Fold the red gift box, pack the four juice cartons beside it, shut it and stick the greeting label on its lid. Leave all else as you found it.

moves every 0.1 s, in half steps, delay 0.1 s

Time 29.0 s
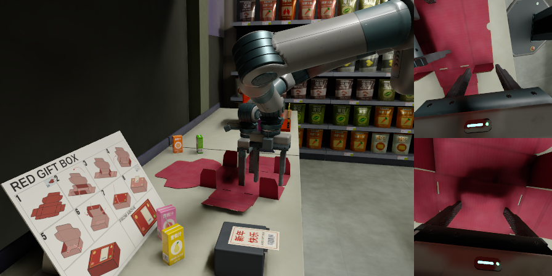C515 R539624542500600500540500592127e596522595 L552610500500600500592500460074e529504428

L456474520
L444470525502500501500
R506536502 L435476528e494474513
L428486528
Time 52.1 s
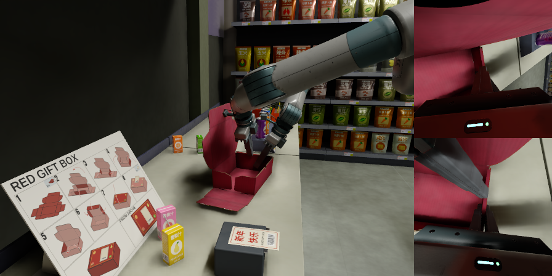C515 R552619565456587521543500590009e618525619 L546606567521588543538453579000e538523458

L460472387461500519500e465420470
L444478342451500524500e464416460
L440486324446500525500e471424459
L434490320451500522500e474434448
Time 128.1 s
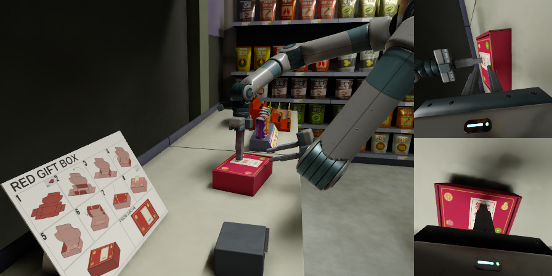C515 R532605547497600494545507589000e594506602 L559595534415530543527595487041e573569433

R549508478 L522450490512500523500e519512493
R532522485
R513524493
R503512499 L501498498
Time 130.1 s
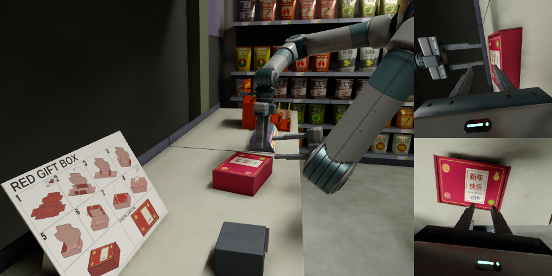C515 R555590548496600494544507589059e603496616 L563588532412517544515599493060e576571432

R573458590
R571464587e584468572
R552476562e559474548
R528486532e530484524
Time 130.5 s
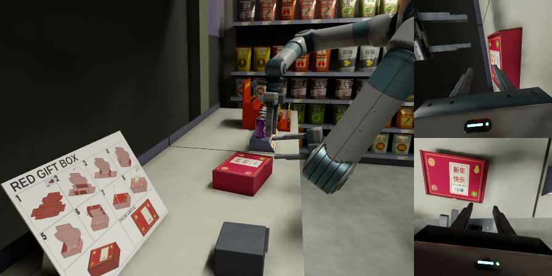C515 R567583563496600494544507589060e617490630 L563588532412517544515599492060e576571432

hold
hold
R501498498
hold
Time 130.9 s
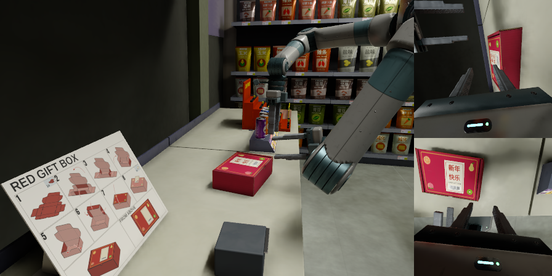C515 R569582566497600494544507589060e621488633 L563588532412517544516598492060e576571432

hold
hold
hold
hold
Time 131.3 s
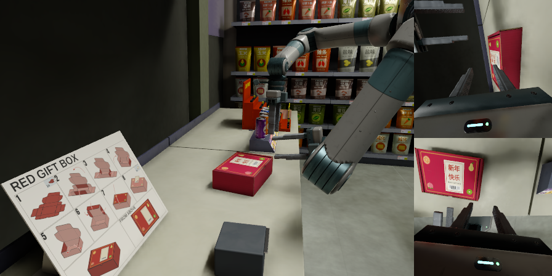C515 R569582566497600494544507589060e621487633 L563588532412517544515599492060e576571432

hold
hold
hold
hold
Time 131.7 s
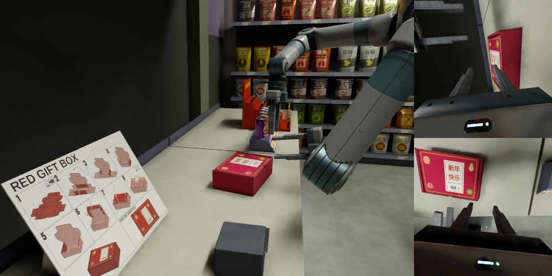C515 R569582566497600494544507589060e621487633 L563588532412517544516599492060e576571432

hold
hold
hold
hold
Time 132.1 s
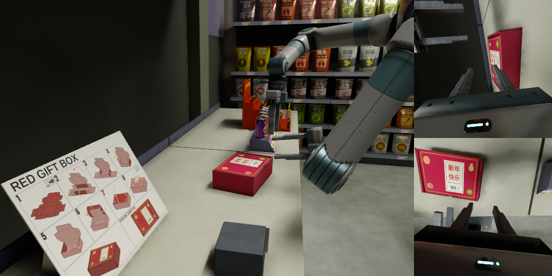C515 R569582566497600494544507589060e621487633 L563588532412517544516599492060e576571432

done
